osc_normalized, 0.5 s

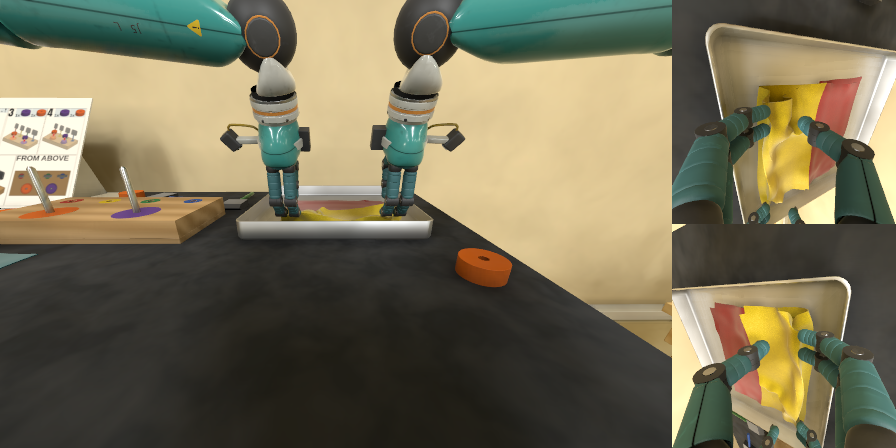R 589 -95 56, 45 1 -89, -89 -1 -45, 31, tips 0 -25 145, 12 23 146, -12 23 146. L 591 81 54, 44 1 -90, 90 -1 44, 30, tips 0 24 145, 12 -23 147, -12 -23 146. Base. Head 0 20. Camera 192 0 155, 94 0 -34, 0 -100 0

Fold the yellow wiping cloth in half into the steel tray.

[-0.041, -0.003, 0.156, 0.000, 0.231, 0.001, 0.46, 0.000, 0.000, 0.000, 0.000, 0.000, 0.000, 0.000, 0.000, 0.000, -0.035, 0.006, 0.154, -0.001, 0.229, 0.005, 0.45, 0.000, 0.000, 0.000, 0.000, 0.000, 0.000, 0.000, 0.000, 0.000, 0.000, 0.000, 0.000, 0.000, 0.000]
